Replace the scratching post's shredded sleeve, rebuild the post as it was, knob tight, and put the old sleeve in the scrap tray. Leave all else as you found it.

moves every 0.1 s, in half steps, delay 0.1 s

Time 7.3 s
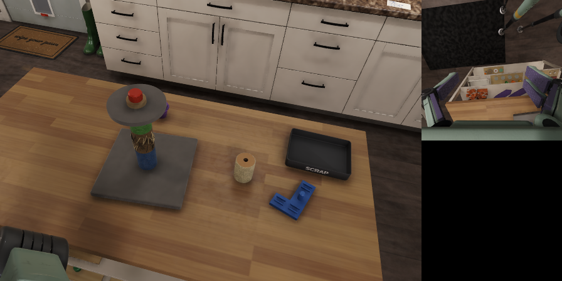C548 R482626223500600500406500535120e440608291

hold
B503499501
B512498505
B524497510
B536495515
B546493518
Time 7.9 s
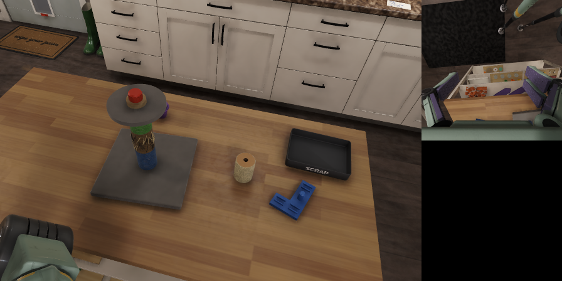C548 R484626231500600500406500533120e440608295

B555492522
B561492524
B564492526
B566491527
B565491527
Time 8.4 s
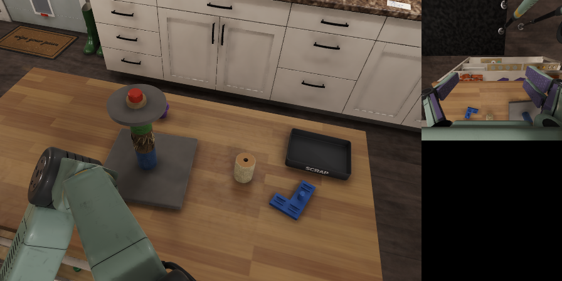C548 R493626267500600500403500525120e444608326

B564491526
B559492524
B550493520
B542494517
B531496513
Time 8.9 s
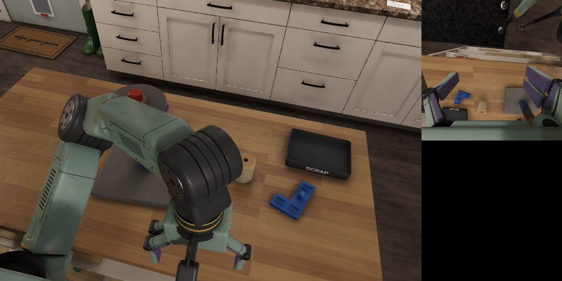C548 R499626304500600500401500517120e444608360

B520497508
hold
hold
hold
hold
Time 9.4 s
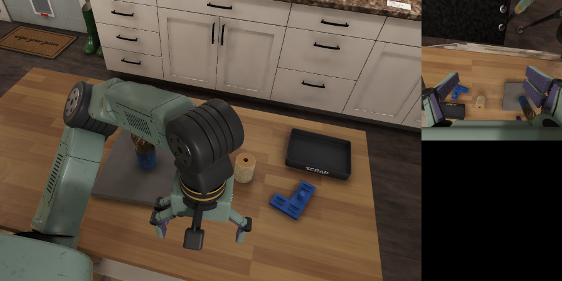C548 R500626312500600500401500515120e444608369

hold
hold
hold
R496498507500502500460
R491494519500504500460e482502506
R480488540499510498460e452498511
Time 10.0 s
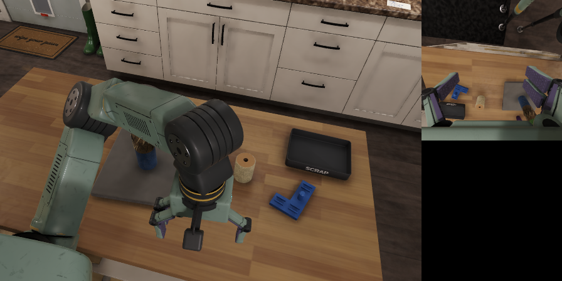C548 R500626313500600500401500515120e444608369

R469484560497516497460e425496513
R460480581497520495460e404496514
R458478591498522493460e395496508
R455476594498522491468e393496499
R453474594500522492500e399498490
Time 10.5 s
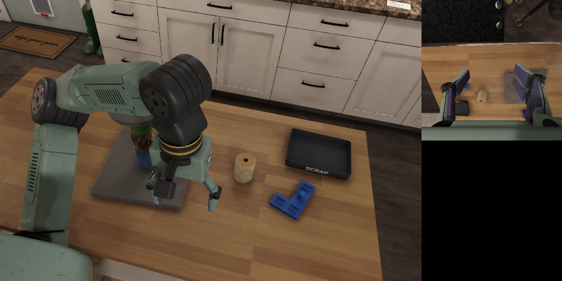C548 R492621330504600497405504529083e424608373

R453474592502522492500e409496484
R453474592504522491500e414496480
R451472593505524489500e417496476
R447472592507524489500e426498474
R445470592509522488500e433498472
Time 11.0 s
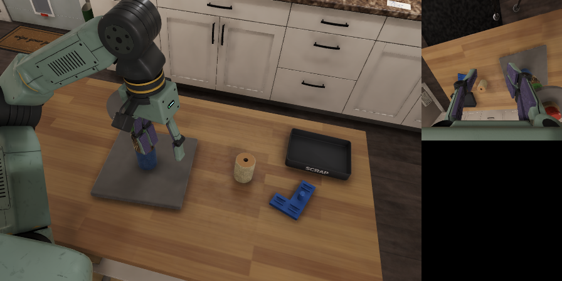C548 R479615354512599496413512548060e400607369

R446472588511522488500e443498472
R447476592513522491500e453498474
R451484595514524495500e464498479
R458500597514522501500e478500489
R465514596513522505500e489502495
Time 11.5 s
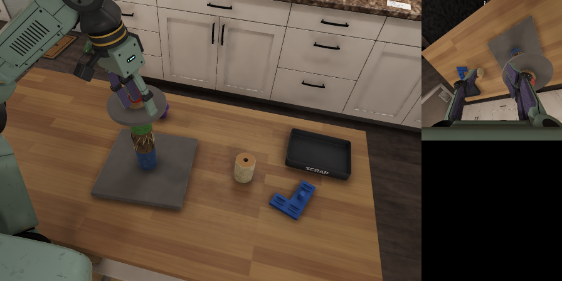C548 R466608376521598501425516565060e386607362

R470522590513520507500e498504501
R478524577510516509500e502506507
R487518553507510506500e502506507
R495512528503506503500
R499506512
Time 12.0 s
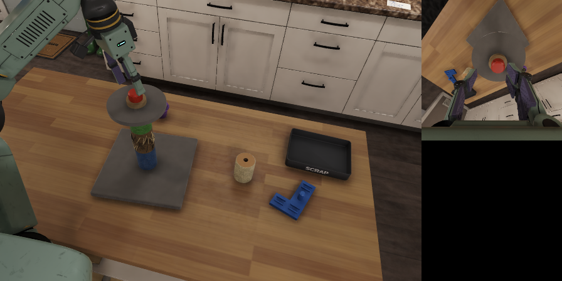C548 R457612400517598506438506579060e384609363

hold
R502500500502500500500
hold
R500502500
R500514502499500504500
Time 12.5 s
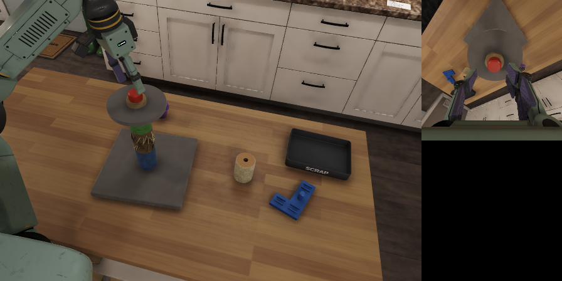C548 R457613401517598507439504579060e385609363

R501528506496498509484e506498501
R501538506495498513500e508494500
R501538504494498515500e510494500
R501532502495500511500e508498502
R502524500496500507500e505498503
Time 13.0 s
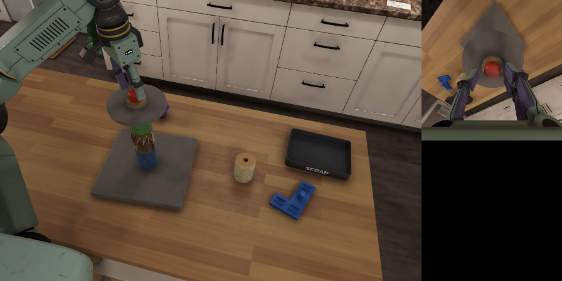C548 R457620403508600504438502579048e386609364

R500512500497500503500
hold
hold
hold
R500500500500500500482
hold
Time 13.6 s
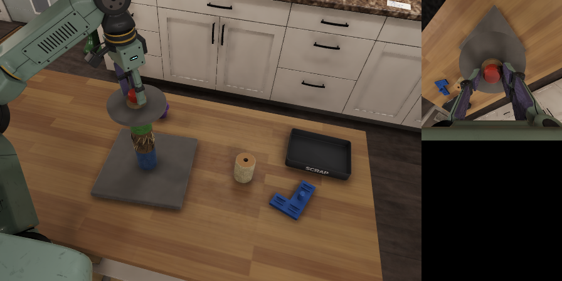C548 R457623403505600502438501579044e387609364

hold
hold
hold
hold
R500500498498474500492e500498498
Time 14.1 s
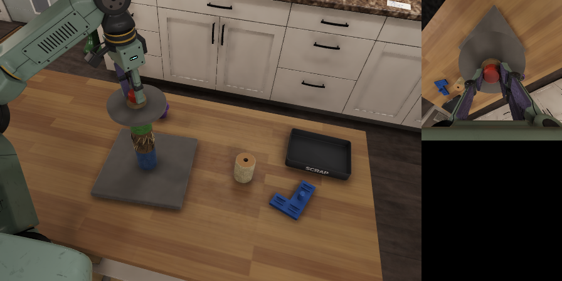C548 R457623403504600502438501578033e387609364

R500500498497428497500e498492491
R500500498495392497500e498490491
R500500498493380496500e499496496
R500500498493376494500e498500500
R500500498494378492500e498504501
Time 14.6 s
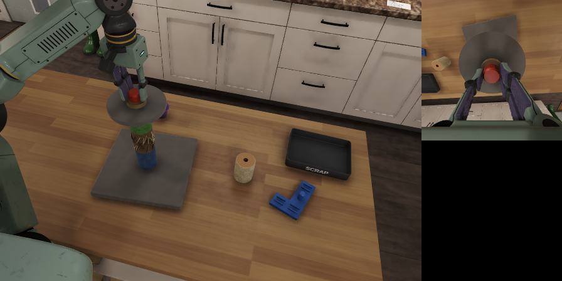C548 R457623403503600503403502523033e387607363

R502500499494376492508e496504501
R502500500494378492500e496504501
R502500500496376493500e496504501
R502500500495376495500e498504501
R502500500495376497500e498502501
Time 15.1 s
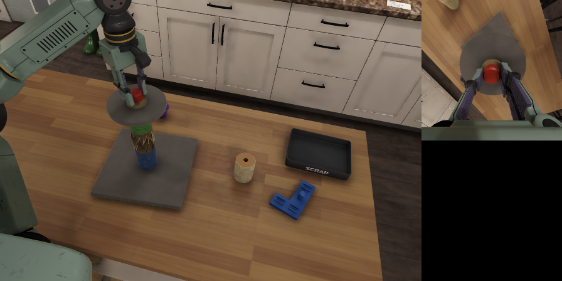C548 R457623403504600502436504423033e386607363

R502500500495378497500e500500502
R502500500495378497500e500500500
R502500500495376497500e500500500
R502500500495378497500e500500500
R500500500495376497500e500502500
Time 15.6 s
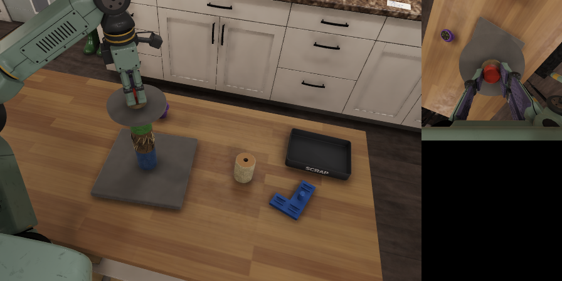C548 R457623403504600502541500409033e386607363

R500500500495378497500e500502500
R500500500495380497500e500502502
R500500500495376497500e500500502
R500500500495376495500e498500500
R500500500495378495500e498502500
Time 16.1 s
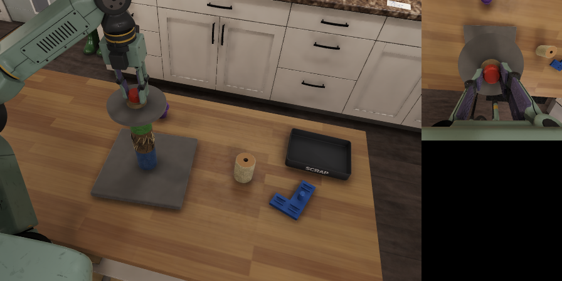C548 R457623403504600503600496498033e386607363

R500500500495378497500e500502502
R500500500495376497500e500500502
R500500500495378497500e500500500
R500500500495378497500e500500500
R500500500493376496500e500500500
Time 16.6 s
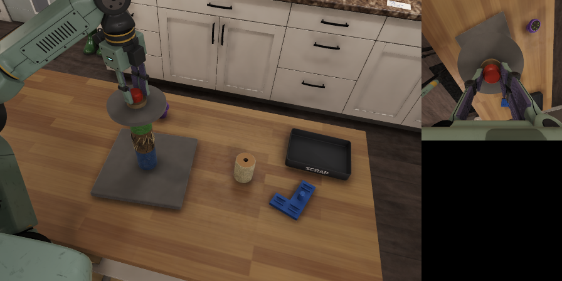C548 R457623403504600503556495583033e386607363

R500500500495406497500e500500500
R500500500498452500500
R500500498500486500500
hold
hold
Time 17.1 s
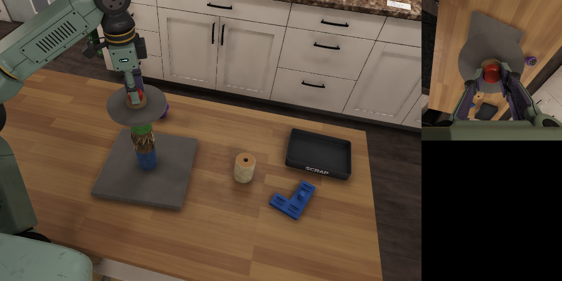C548 R457623403504600503482498598033e386607362

R500500500502548500510
R500500500503598503509e503514513
R500500500505622503500e502506507
R500500500505620503500e500500500
R500500500505620503500e500500500
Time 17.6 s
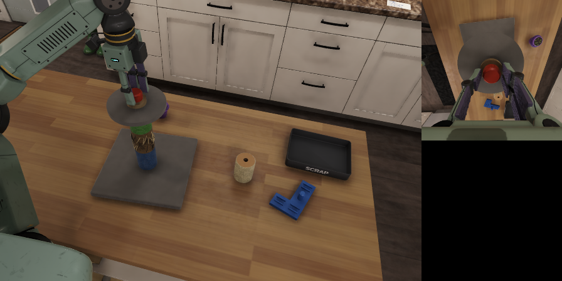C548 R457623403505600502537496593042e387609364

R500500500505622503500e500500500
R500500500505624503500e499500498
R500500500506624501500e498500500
R500500502506624501500e498500500
R500500500507624504500e500500500
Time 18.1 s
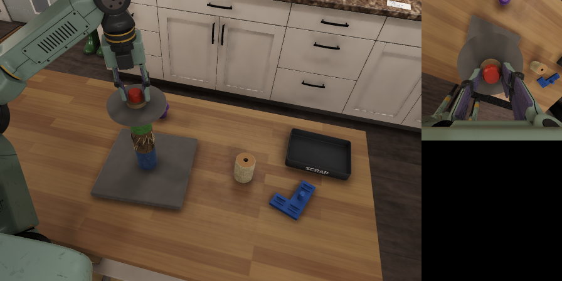C548 R457623403505600502600495509042e387609364

R500500500507620504500e500500500
R500500500505622503500e500500500
R500500502505624503500e500500500
R500500500505622503500e500500498
R500500500505622503500e500500498
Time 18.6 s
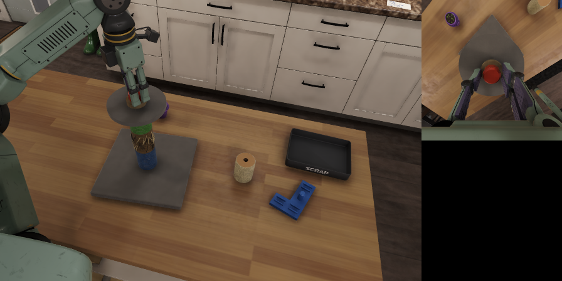C548 R457623403505600502560499420042e387609364

R500500500505622503500e500500500
R500500500506624501500e500500502
R500500500506624501500e500500500
R500500500505622503500e500500500
R500500500505624503500e502498500
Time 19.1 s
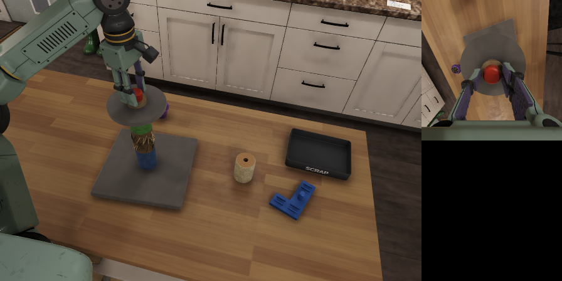C548 R457623403505600502446505416042e386609364

R502500499505622503500e500500500
R500500500505622503500e500500498
R500500500507622504500e500500500
R500500500506620501496e498500500
R500500498506622501500e498500500
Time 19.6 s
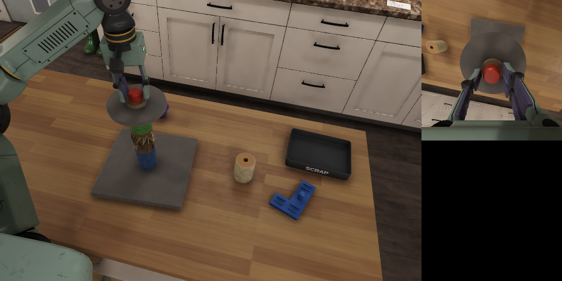C548 R457623403504600502401504513042e387609364

R500500500505616503500e500500498
R500500500503576503500
hold
hold
hold
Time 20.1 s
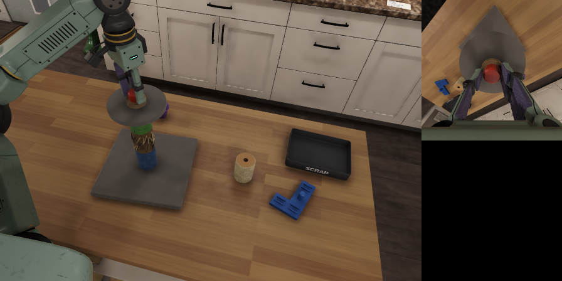C548 R457623403505600502438501579038e387609365

R500500500499452498493e496492493
R500500500497404497500e493486486
R500500500495380497500e496488489
R500498500495380497500e499496496
R500498500493380496500e500500500
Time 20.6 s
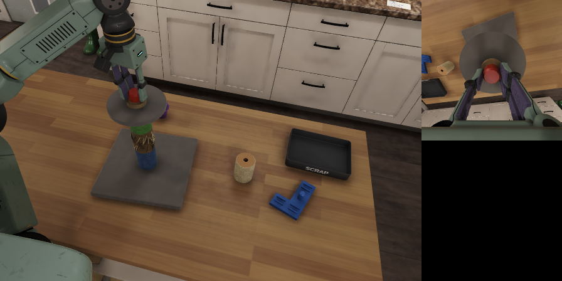C548 R457623403505600503406504533033e386607363

R500498500493376494500e500500500
R500498500493376494500e500502502
R500498500495378497500e500502500
R500498500493376496500e500500500
R500498500495378497500e498500500
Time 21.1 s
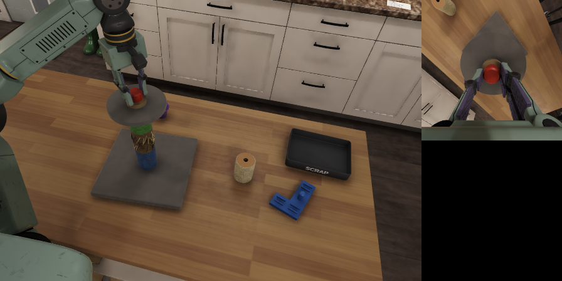C548 R457623403505600503421505439033e386607363

R500500500495378497500e498500500
R500500500495376497500e500500500
R500500500493376494500e500502502
R500500500493376494500e500502502
R500500500493376496500e500500500
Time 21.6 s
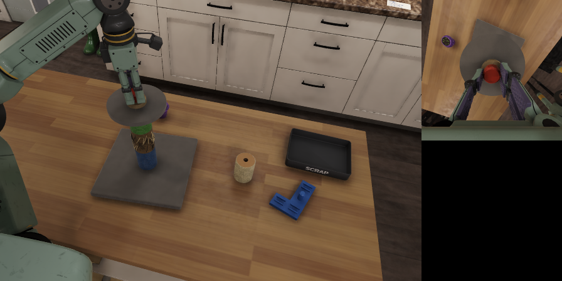C548 R457623403505600503531501405033e386607363

R502500500493380496500e502498500
R502500500493376496500e500500500
R500500500493378496500e500502500
R500500500493378496500e500502502
R500500498493378494500e498502501
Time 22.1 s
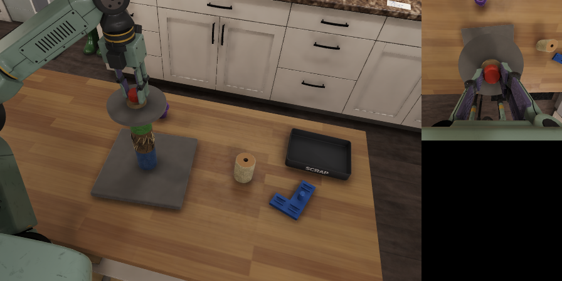C548 R457623403505600503599496487033e386607362

R502500499495378495500e498502500
R502500500495376497500e500502500
R502500500493378496500e500500500
R500500500493376494500e498502501
R500500500493378494500e500502502
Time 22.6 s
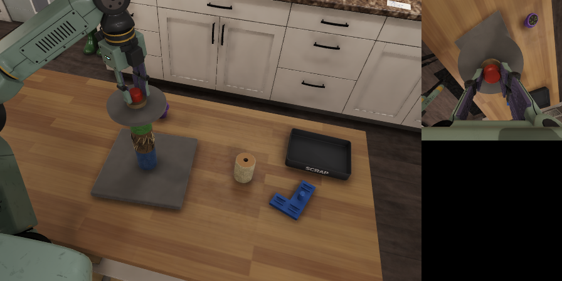C548 R457623403504600503564495576033e386607362

R502500500495386497500e502500500
R502500500496426499500
R500500500498470500500
R500500500
hold
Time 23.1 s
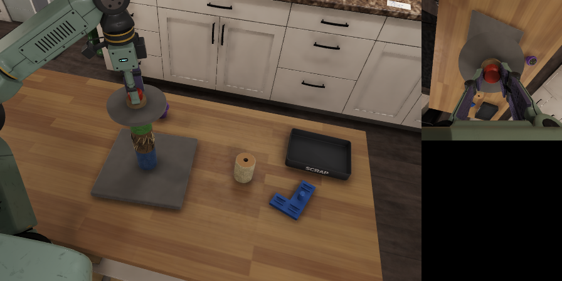C548 R457623403505600503482498598033e386606362

R500500500500508500509
R500500500502550500500
R500500500505594503500e502516517
R500500500505616503500e502508509
R500500500505620503500e500500500
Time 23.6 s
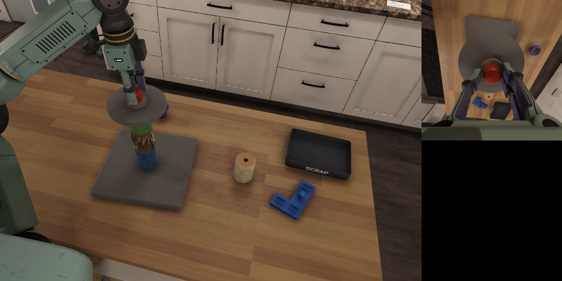C548 R457623403505600503516496599042e386609364

R500500500505620503500e500500498
R500500500507620504500e500500500
R500500500507622504500e498500500
R500500500507622504500e498500500
R500500502505622503500e499500498
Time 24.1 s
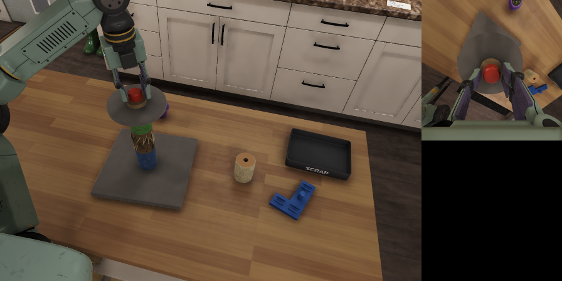C548 R457623403505600503595494529042e386609364

R500500502505620503500e500500498
R500500500505622503500e499500498
R500500500508622502500e498500500
R500500500508624502500e498500500
R500500500505624503500e500500500
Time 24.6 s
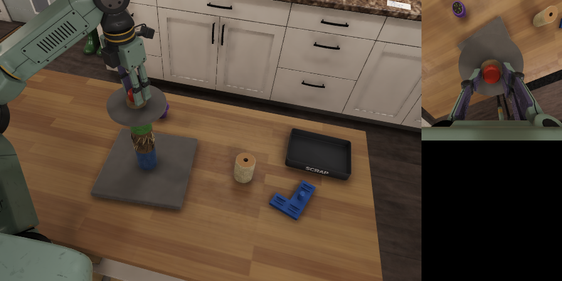C548 R457623403505600503569498428042e386609364

R500500500505622503500e502500500
R500500500507622504500e500500500
R500500500507622504500e500500500
R500500500505622503500e500500500
R502500500505622503500e500500500
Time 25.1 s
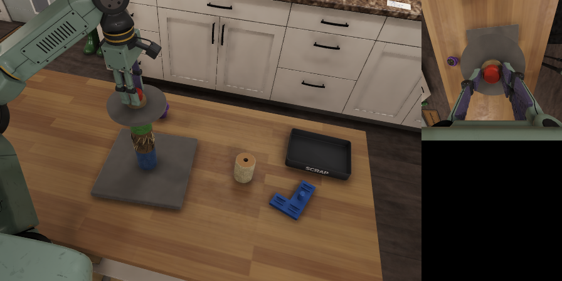C548 R457623403505600503465505407042e386609364

R500500500507624504500e500500500
R500500500507622504500e500500500
R500500500505620503500e500500500
R500500500505624503500e500500500
R500500498505622503496e500500500
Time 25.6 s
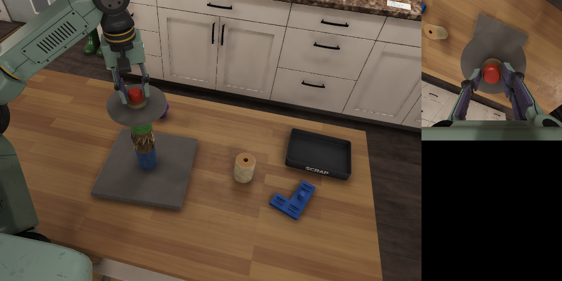C548 R457623403505600503401505491042e387609364

R500500498507622504500e498500500
R500500500505612503500e499500498
R500500500504574501500
R500500500502528500500
hold
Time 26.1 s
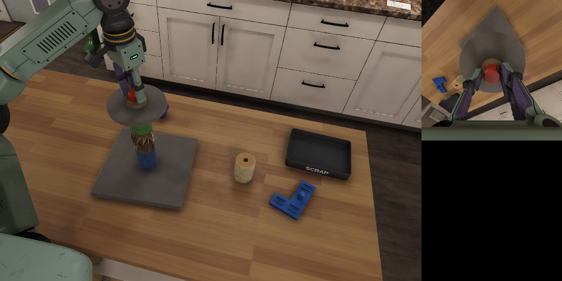C548 R457623403505600503436501577038e386609364

hold
hold
hold
R500500500496452499493
R500500500495404497500e497484485
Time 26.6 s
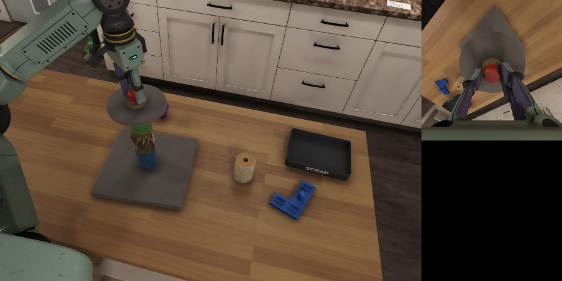C548 R457623403505600503436501577038e386609365

R500500500495380497500e498492491
R500500500495380497500e500500500
R502500500493378496500e500500502
R502500500493378494500e500500502
R500500500493378494500e500502502
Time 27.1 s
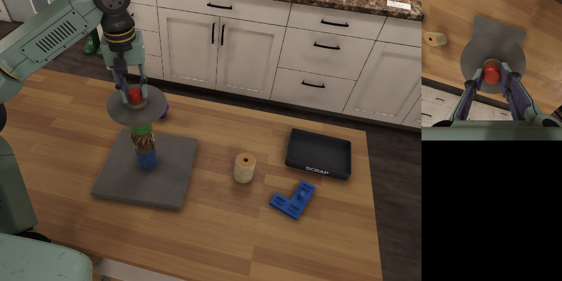C548 R457623403505600503402505480033e386607363

R500500500493376494500e500502500
R500500500493376496500e500500500
R500500500495378497500e500500500
R500500500495376497500e500500502
R500500500493378496500e498502501
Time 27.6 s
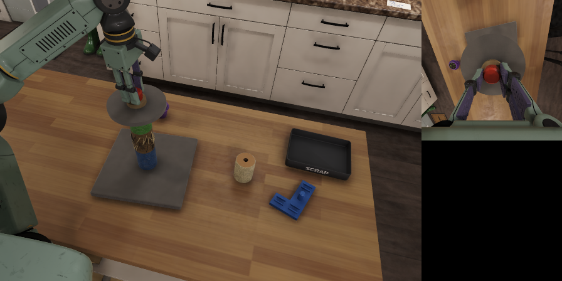C548 R457623403505600503475504403033e386607363

R500500500493376496500e498500500
R500500500493380496500e498502500
R500500500495378497500e500502500
R500500500493376496500e500502500
R500500498493376496500e500500500
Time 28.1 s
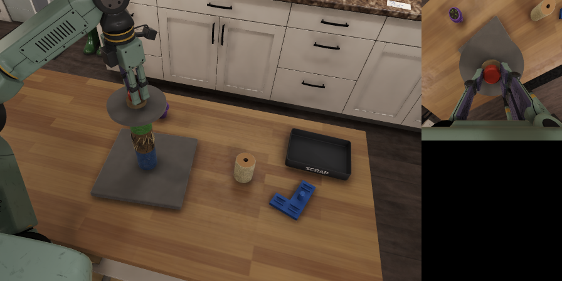C548 R457623403505600503577498436033e386607363

R500500498493378496500e498502500
R500500498493378496500e498502501
R500500498493378494500e498502501
R500500498493376494500e498502500
R500500498493376496500e500502500
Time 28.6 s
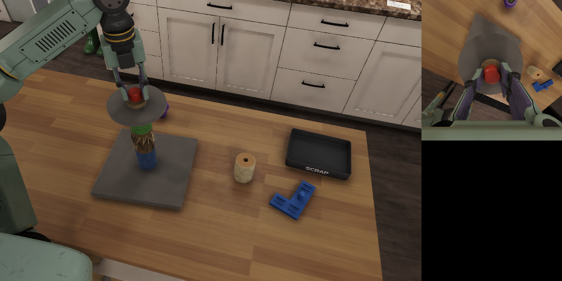C548 R457623403505600503591494541033e386607363

R502498499493376496500e500500500
R502498499495380497500e500500502
R502500499495376497500e500502500
R502500500495386497500e500502500
R500500500495426497500
